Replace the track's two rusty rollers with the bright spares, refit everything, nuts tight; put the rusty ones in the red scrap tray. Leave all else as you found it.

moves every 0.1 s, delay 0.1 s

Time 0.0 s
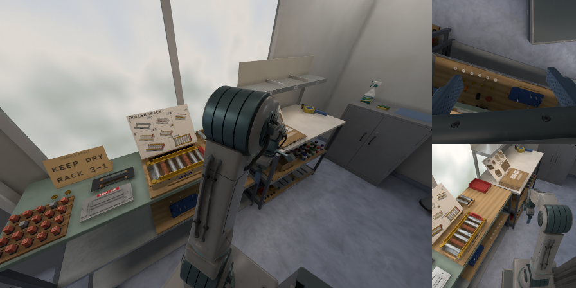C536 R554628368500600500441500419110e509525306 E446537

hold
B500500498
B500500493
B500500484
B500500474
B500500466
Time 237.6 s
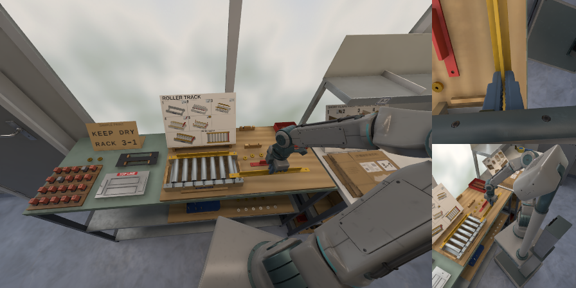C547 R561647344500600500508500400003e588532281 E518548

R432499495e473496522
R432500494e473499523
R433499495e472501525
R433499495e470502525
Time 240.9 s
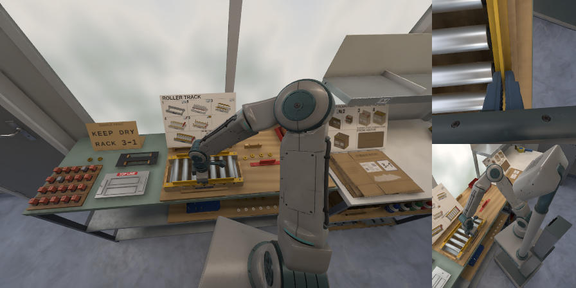C547 R484661338500600500507500400003e545541317 E518548

R500503500
hold
hold
R500499500
R500499500500500500500
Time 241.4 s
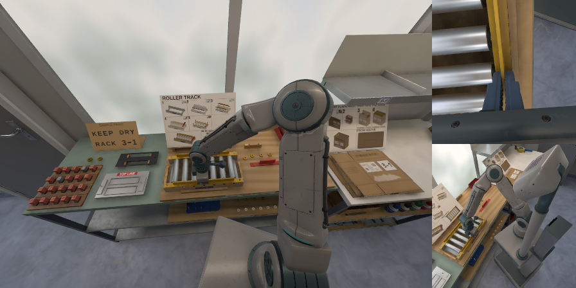C547 R484661338500600500507500400003e545542318 E518548

hold
hold
R500500500500500500527
hold
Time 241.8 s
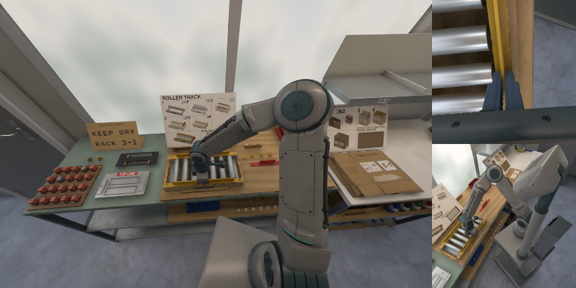C547 R484661338500600500507500400006e545542318 E518548

hold
hold
hold
R501494500
R502485500
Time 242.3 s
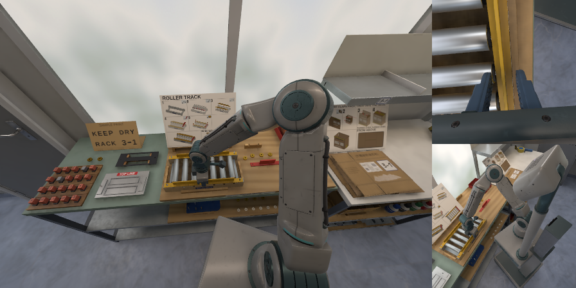C547 R485661338500600500507500400030e545541317 E518548

R513477505
R529475511
R547482519
R559491524
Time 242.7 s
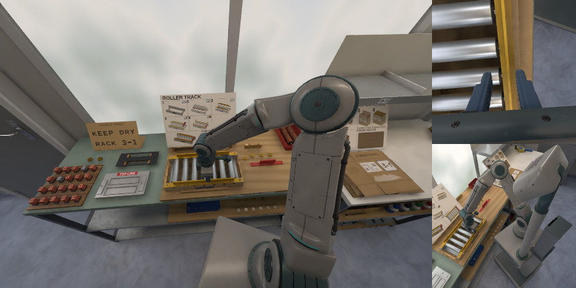C547 R495652342500600500507501400030e554536311 E518548

R564498527
R566500528
R566501527e540505492
R566501527
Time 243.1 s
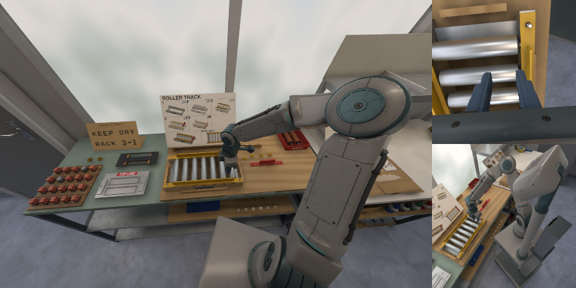C547 R521651353500600500507500400030e570537306 E518548

R566500527
R565500527
R565500527
R566501527
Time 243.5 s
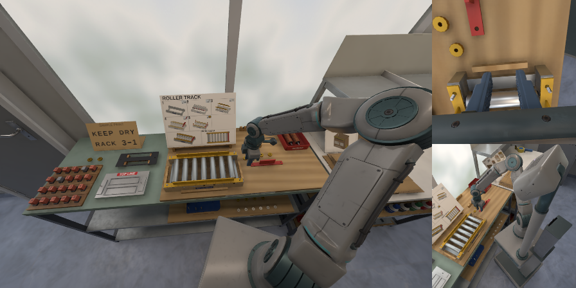C547 R544652362500600500507500400030e581539304 E518548

R564503526
R560507525e530521501
R546515520
R530524512
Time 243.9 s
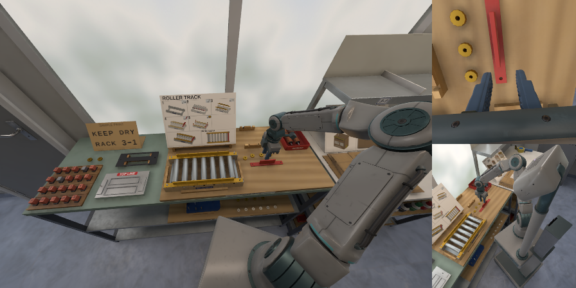C547 R571654373499600500507500400030e596549304 E518548

R514525506
R505521502
R501513501
hold
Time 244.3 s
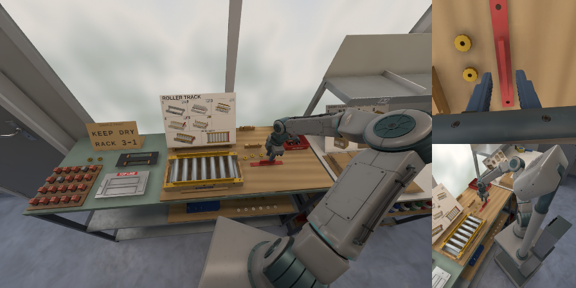C547 R575663375500600500507500400030e598553307 E518548

hold
R500500499500499500500
hold
hold
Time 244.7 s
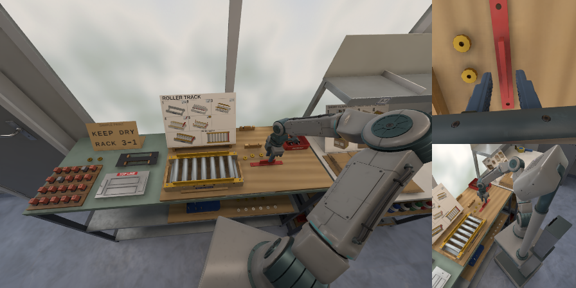C547 R575663375500600500508500400030e598554307 E518548

R499506500
R499514500
R500520500
R501520500
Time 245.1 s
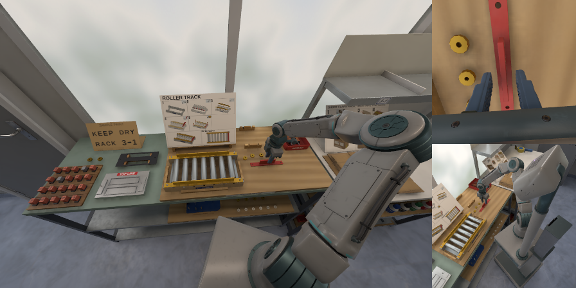C547 R574668375500600500508500400030e599556309 E518548

R500516499
R499512499
R500507500
hold
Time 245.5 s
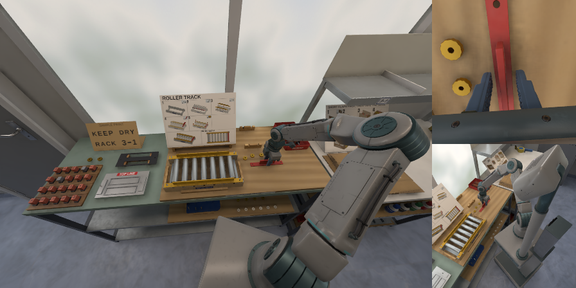C547 R574673375500600500508500400030e599558312 E518548

hold
R500499500500500500470
hold
hold
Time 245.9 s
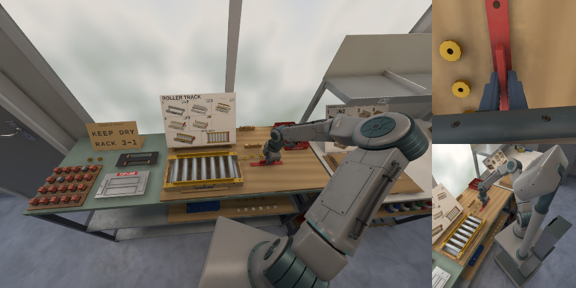C547 R574673375500600500508500400007e599558312 E518548

R500500500
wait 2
R500492500
R500484500
R500471500
R499461500500501500500
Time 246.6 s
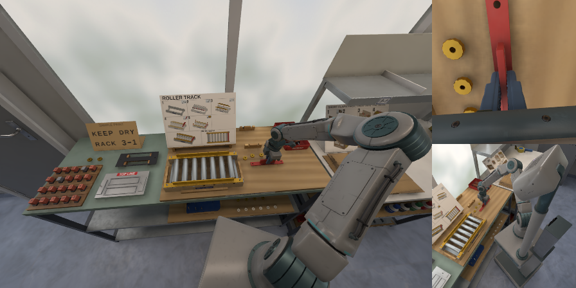C547 R574669375500600500508500400007e598555309 E518548

R496452499500505500500e493476480
R489449497500512500500e487474480
R473460493500526500500
R457477489500540500500
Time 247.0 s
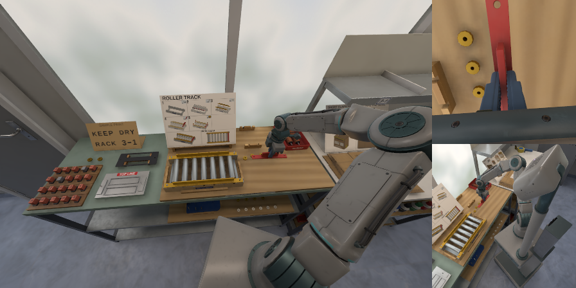C547 R571651374500600500497500400007e592545302 E518548

R447491487499551500500
R445497486499557500500
R445499486500559500500
R446499486500558500500e457486502
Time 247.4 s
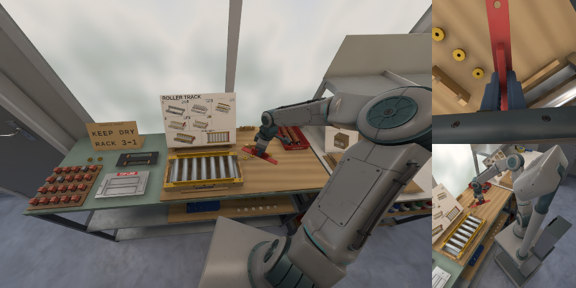C547 R551647369500600500432500427007e573535303 E518548

R451500487500552500500e464490502
R460503489500543500500
R470507492500528500500
R478511494500514500500
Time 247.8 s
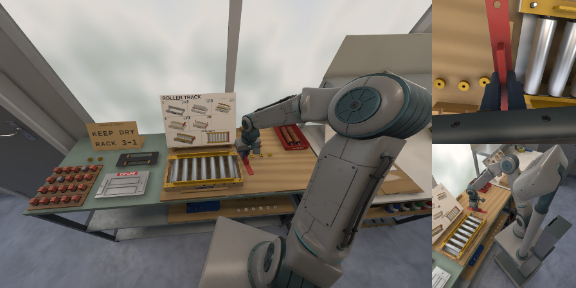C547 R532648364500600500401500485007e561533304 E518548

R487513497500505501500
R495513498
R499508499500500500500
hold
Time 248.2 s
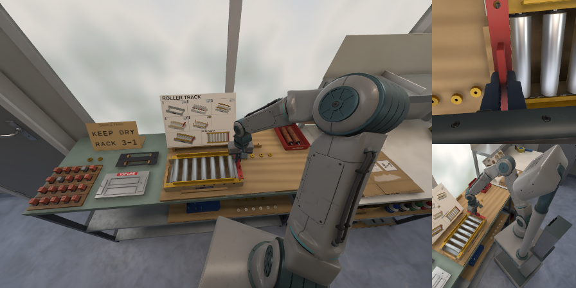C547 R528653363500600500400500492007e559534306 E518548

hold
hold
hold
R500500500
R500502500
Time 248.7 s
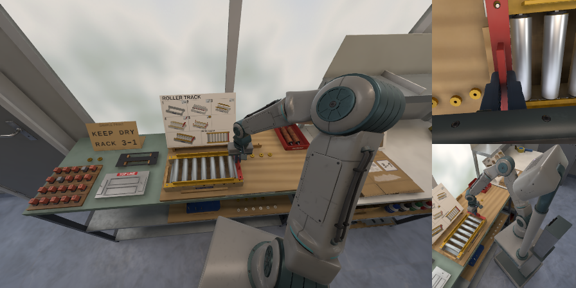C547 R528654363500600500400500492007e559534307 E518548

R501504500
R501504500
R500504500
R500504500
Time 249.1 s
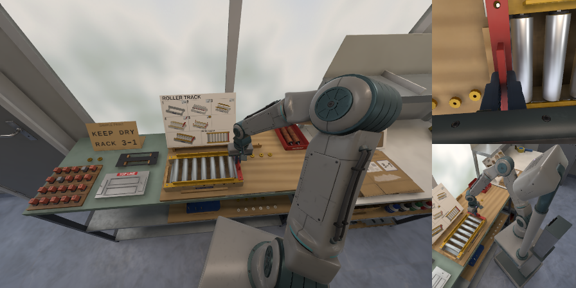C547 R528655363500600500400500492007e559535308 E518548

R500505500
R500505500
R500505500
R500505500
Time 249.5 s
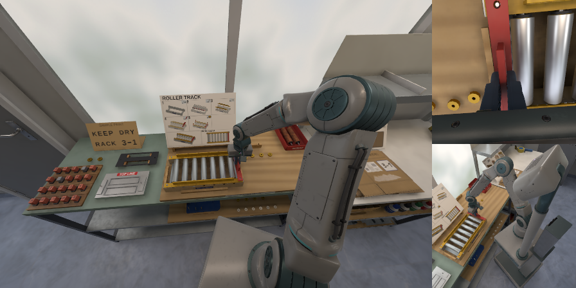C547 R528658363500600500400500492007e559536310 E518548

R500505500
R500505500
R500504500
R500503499
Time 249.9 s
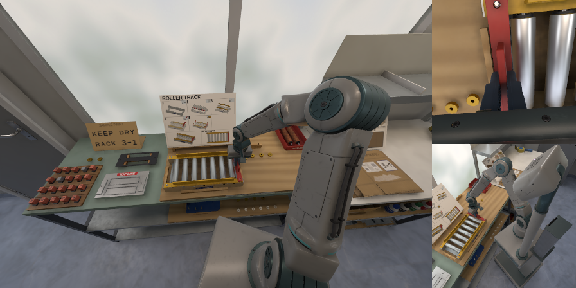C547 R528660363500600500400500492007e558537311 E518548

R500502499
hold
hold
R500500500500500500500
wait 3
R500500500500500500524
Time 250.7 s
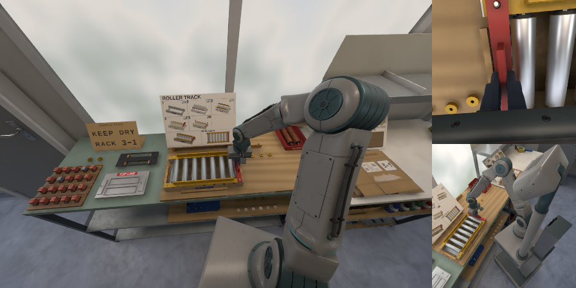C547 R528660363500600501400500492007e558537311 E518548

hold
hold
hold
R500497500
R500488500499500500500
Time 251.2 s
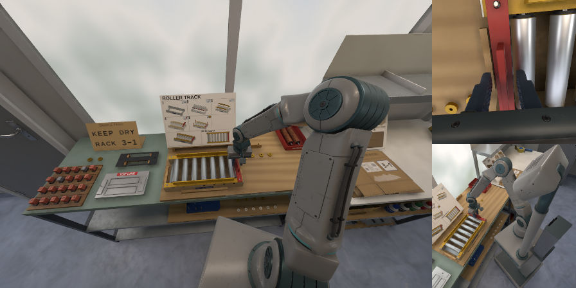C547 R528660363500600501400500492031e558537311 E518548

R504479504499499500500
R511472514500496500500
R521475527500491500504
R531486541500483500500
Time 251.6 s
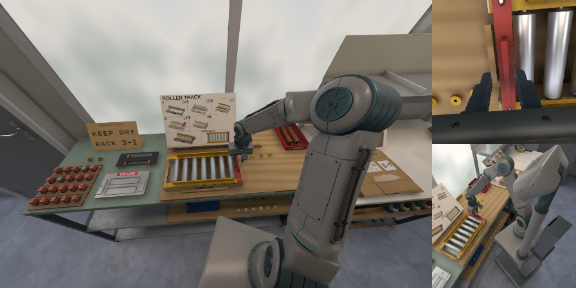C547 R530651366500600501401500489031e561535308 E518548

R535506546499474500500
R530529538500466500500
R519542524500465500500
R508542511501470500500
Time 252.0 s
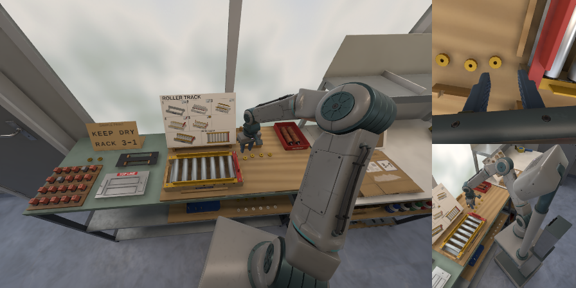C547 R542656382500600500412500453035e571547318 E518548

R502534503501478500500e511523517
R499525500501487500500
R499517499500494500500
hold
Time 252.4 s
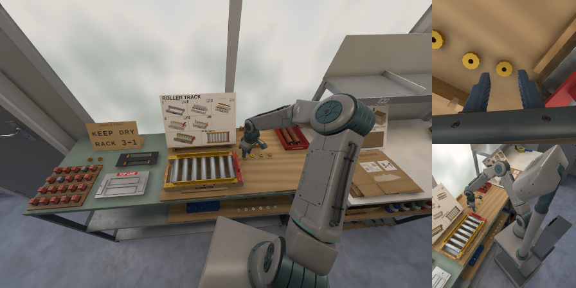C547 R544668384500600500428500431035e574554324 E518548

hold
R500500500
hold
R500501500
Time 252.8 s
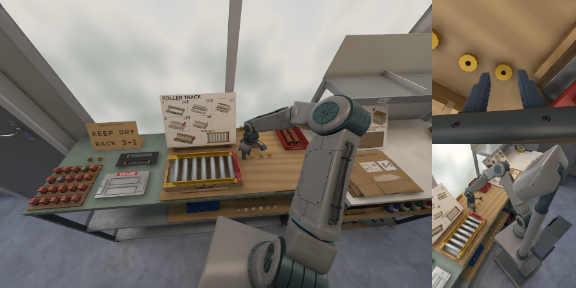C547 R544670384500600500428500430035e574555324 E518548

R501505500
R501511500
R500514500
R500513500
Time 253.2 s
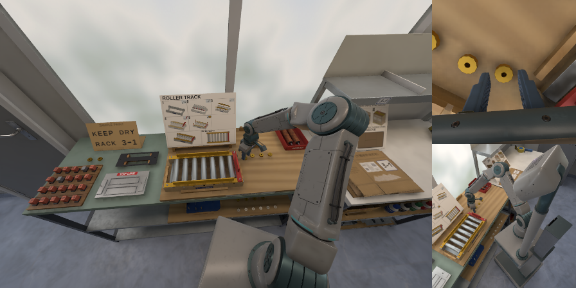C547 R544672384500600500428500430035e574556325 E518548

R500508499
hold
R500500500
R500500500500500500483
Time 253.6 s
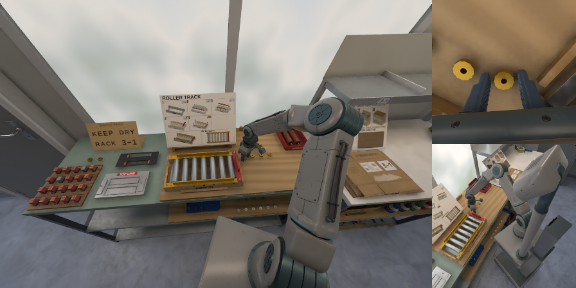C547 R544676384500600500428500431035e574557327 E518548

hold
R500500500
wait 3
R500491500
R500480500500499500500
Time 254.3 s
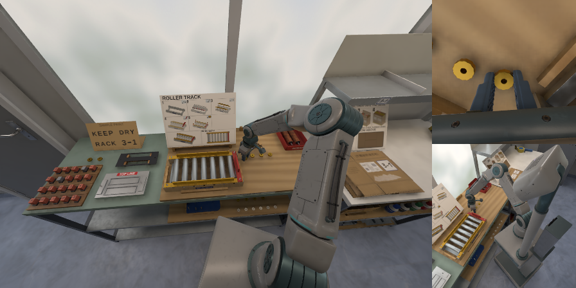C547 R544675384500600500428500431023e574557326 E518548

R500466500500494500500
R499456499500487500500
R490447496500476500500
R478445490500466500500e503479478
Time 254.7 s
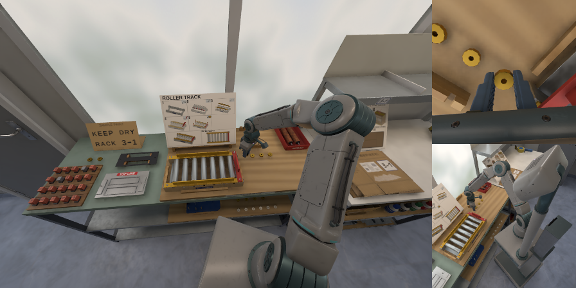C547 R543661384500600500437500422023e575549319 E518548

R460461481500455500500
R446482474500447500500
R437496470500443500500
R434499469499442500500
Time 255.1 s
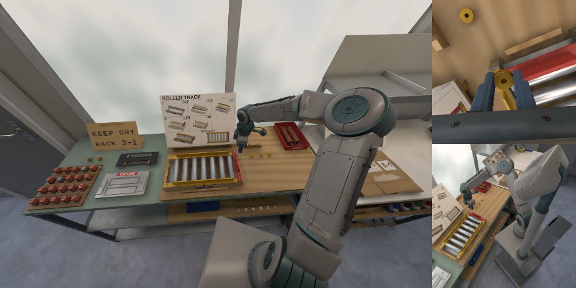C547 R526648376500600501497501400023e572545316 E518548

R435500468499442500500e487510516
R436500469499442501500
R436500470500442501500
R435499469500441501500
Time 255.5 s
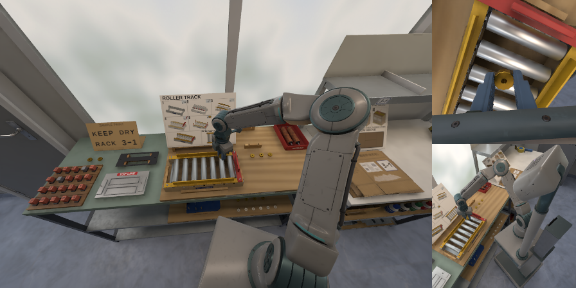C547 R500648363500600500570500429023e566550323 E518548

R435500468500441501500
R436500469500442501500e466523524
R436500469500442500500e461525523
R436499470500442500500e456526521
